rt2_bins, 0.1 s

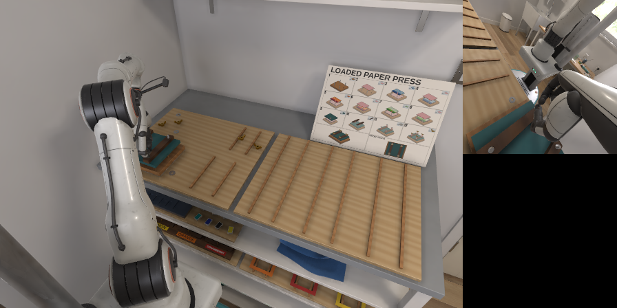R 438 313 102, -1 -2 -100, -87 -49 2, 7, tips 25 46 155, 26 84 157, 9 64 89, -14 61 80, -31 59 72. Base. Camera -103 -316 742, 66 36 -66, 44 -90 -5

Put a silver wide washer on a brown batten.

0 127 129 127 128 128 128 255 128 128 128 128 128 128 128 128 128 128 128 128 128 128 128 128 128 128
